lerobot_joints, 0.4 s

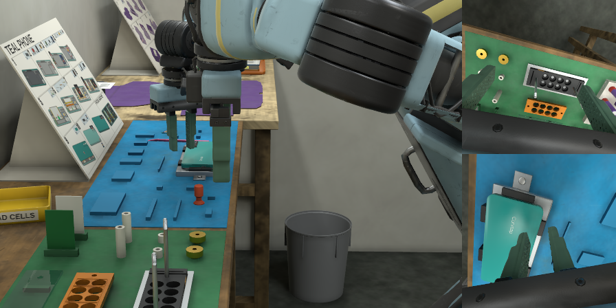R joints 125 51 -99 106 -88 85 -63, 502 -256 56, -1 0 -100, 88 48 0, 25. L joints 149 57 -101 126 110 -91 71, 396 238 182, 1 -1 -100, -4 100 -1, 110. Torso joints 367. Base. Camera 346 1180 477, 4 -95 -29, -100 -4 0
{"right_j1.pos": 125.1, "right_j2.pos": 50.6, "right_j3.pos": -98.7, "right_j4.pos": 106.4, "right_j5.pos": -87.9, "right_j6.pos": 84.8, "right_j7.pos": -63.3, "right_grip.pos": 23, "left_j1.pos": 148.6, "left_j2.pos": 56.9, "left_j3.pos": -100.7, "left_j4.pos": 126.4, "left_j5.pos": 110.2, "left_j6.pos": -91.3, "left_j7.pos": 70.6, "left_grip.pos": 100, "t1.pos": 366.8, "forward.pos": 0.0, "left.pos": 0.0, "turn_left.pos": 0.0}

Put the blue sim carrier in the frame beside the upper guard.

{"right_j1.pos": 125.7, "right_j2.pos": 58.2, "right_j3.pos": -99.3, "right_j4.pos": 98.3, "right_j5.pos": -87.6, "right_j6.pos": 85.2, "right_j7.pos": -63.6, "right_grip.pos": 23, "left_j1.pos": 148.7, "left_j2.pos": 56.8, "left_j3.pos": -100.5, "left_j4.pos": 126.3, "left_j5.pos": 110.3, "left_j6.pos": -91.5, "left_j7.pos": 70.6, "left_grip.pos": 100, "t1.pos": 365.7, "forward.pos": -0.1, "left.pos": -0.1, "turn_left.pos": 0.0}
